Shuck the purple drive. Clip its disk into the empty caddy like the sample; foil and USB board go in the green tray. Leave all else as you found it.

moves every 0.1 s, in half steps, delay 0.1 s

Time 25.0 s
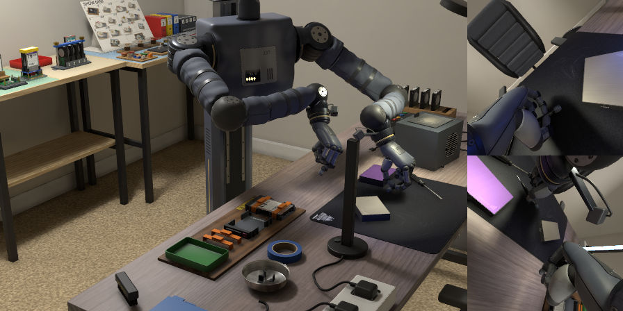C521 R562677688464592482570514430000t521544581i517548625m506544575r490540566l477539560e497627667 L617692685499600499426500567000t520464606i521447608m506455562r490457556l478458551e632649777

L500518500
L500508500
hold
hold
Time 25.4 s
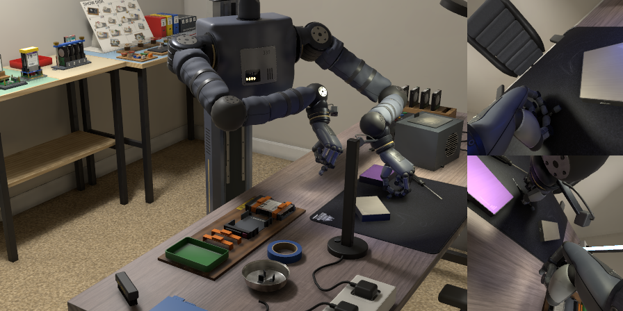C521 R562677688464592482570514430000t521544581i517548625m506544575r490540566l477539560e497627667 L617696685499600499425500567000t520464606i521447607m506455562r490457556l478458551e631650778

hold
Lt500496499i499504498
Lt500499500i500501500
Lt500502500i500499500
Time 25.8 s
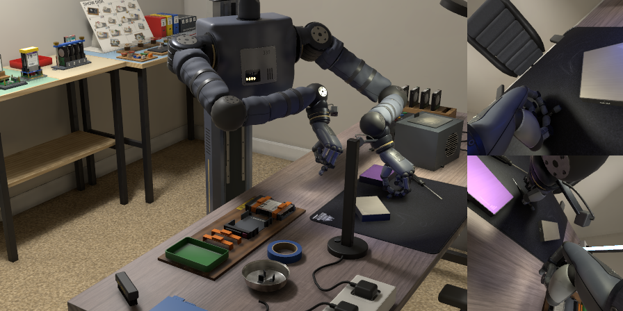C521 R562677688464592482570514430000t521544581i517548625m506544575r490540566l477539560e497627667 L617696685499600498425500567000t520464606i521447608m506455562r490457556l478458551e631650778

Lt501503500i501497500
Lt501504501i501496500
L500502500t500506500i500491500m500501503r500501502l500501501
Lt498505501i498493500m500501507r500502504l501502505
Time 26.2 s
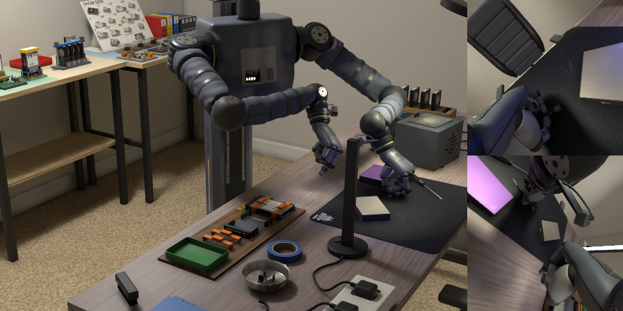C521 R562677688464592482570514430000t521544581i517548625m506544575r490540566l477539560e497627666 L617697685499600499425500567003t520467607i521443608m506455562r490457556l478458551e631650778

Lt497504500i497496500m500502507r500501503l500501503
Lm500500506r500501506l501502503
Lm500500505l501502503
Li499500500r500501505
